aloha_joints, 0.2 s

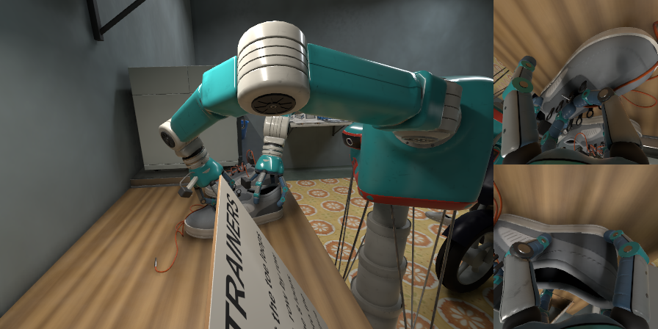R joints 96 4 -85 80 86 -55 -76, 369 195 56, 8 39 -92, -99 14 -3, 86, tips 0 -54 124, 59 0 123, 0 46 123, -58 0 124. L joints 95 63 -106 84 -46 74 65, 459 283 82, -30 -29 -91, 69 59 -42, 1, tips 0 5 112, 76 0 121, 0 -9 112, -76 0 121. Torso joints 457. Base. Camera 207 803 364, 31 -90 -30, -95 -32 -3
[1.654, 1.101, -1.855, 1.468, -0.804, 1.296, 1.140, 0.01, 0.000, 0.005, 0.112, 0.076, 0.000, 0.121, 0.000, -0.009, 0.112, -0.076, 0.000, 0.121, 1.682, 0.071, -1.485, 1.388, 1.504, -0.960, -1.325, 0.68, 0.000, -0.054, 0.124, 0.059, 0.000, 0.123, 0.000, 0.046, 0.123, -0.058, 0.000, 0.124, 0.457, 0.000, 0.000, 0.000]

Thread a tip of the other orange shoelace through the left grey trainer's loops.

[1.653, 1.089, -1.853, 1.453, -0.802, 1.300, 1.139, 0.10, 0.000, 0.012, 0.112, 0.079, 0.000, 0.120, 0.000, -0.015, 0.112, -0.078, 0.000, 0.120, 1.676, 0.073, -1.486, 1.390, 1.499, -0.952, -1.320, 0.56, 0.001, -0.024, 0.119, 0.005, 0.004, 0.110, 0.012, 0.001, 0.106, -0.024, 0.005, 0.121, 0.457, 0.000, 0.000, 0.000]
